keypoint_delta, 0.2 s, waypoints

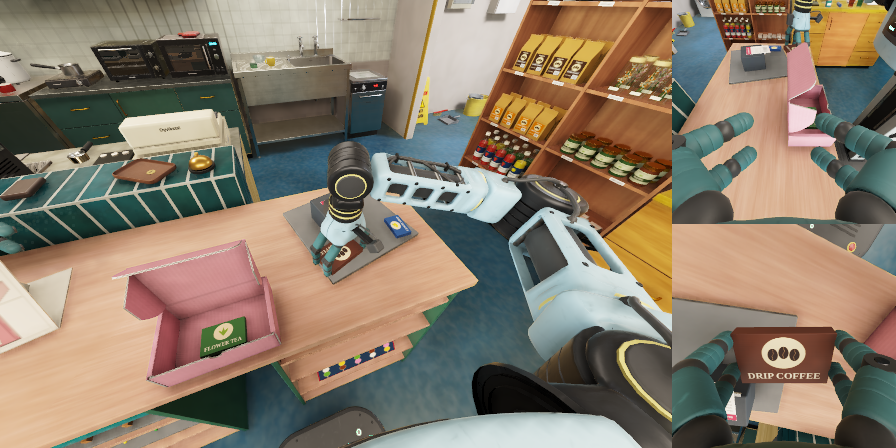R 10 401 311, -5 99 10, -74 3 -67, 91, tips 19 -54 131, 19 53 132, -19 53 132, -19 -54 132. L -464 256 187, 83 47 30, 35 0 -94, 52, tips 19 34 117, 19 -34 117, -19 -34 117, -19 34 117. Base. Head -20 45. Camera 1386, 0 71 71, 100 0 0

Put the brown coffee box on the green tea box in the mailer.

R464506436502503474501499525t500508501i500487501m500487502r500513502 L500500500498500504501500496t500500500i500500500m500500501r500500500 B500500500
